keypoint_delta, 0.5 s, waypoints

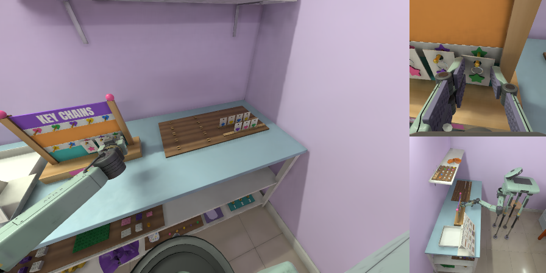R -411 436 462, -46 35 82, 87 0 49, 36. Base. Head -21 42. Camera 551, 0 66 75, 100 0 0

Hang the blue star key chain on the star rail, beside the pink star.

R498500506499500499499500499 B500500500 E501500
